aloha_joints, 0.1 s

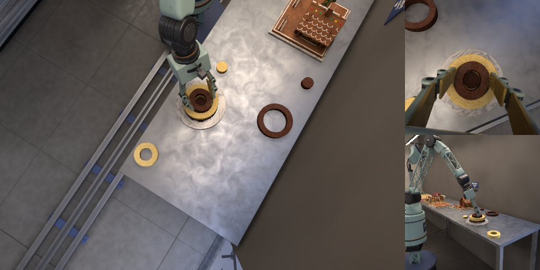R joints 33 27 117 36 21 115, 704 -358 105, 38 0 -93, 0 -100 0, 88. Torso joints 29. Base. Camera 974 -522 1110, -14 9 -99, 52 86 1
[0.580, 0.480, 2.034, 0.625, 0.361, 2.006, 0.50, 0.029, 0.000, 0.000, 0.000]

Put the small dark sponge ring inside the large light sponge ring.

[0.580, 0.487, 2.039, 0.645, 0.351, 1.985, 0.50, 0.029, 0.000, 0.000, 0.000]
